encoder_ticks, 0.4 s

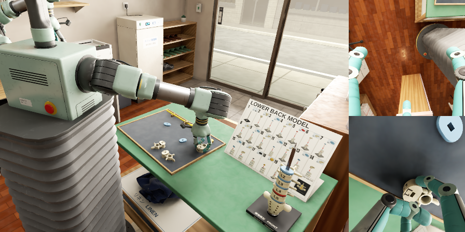R joints 54 71 -84 96 95 -74 75, 396 -462 32, 0 0 -100, 90 -44 0, 40, tips 0 28 102, 26 11 149, -26 12 149. L joints 112 61 -75 122 -119 146 -79, 344 294 454, 0 0 -100, 0 -100 0, 142, tips 0 82 147, 71 -41 147, -71 -41 147. Torso joints 444. Base. Camera -592 -663 778, 82 28 -49, 34 -94 3
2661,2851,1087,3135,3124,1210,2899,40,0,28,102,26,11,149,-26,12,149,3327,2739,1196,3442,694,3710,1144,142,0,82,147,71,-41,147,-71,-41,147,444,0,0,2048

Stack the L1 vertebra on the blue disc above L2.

2689,2881,1095,3181,3153,1166,2922,25,0,28,102,14,9,146,-13,10,146,3327,2739,1196,3442,694,3710,1144,142,0,82,147,71,-41,147,-71,-41,147,444,0,0,2048
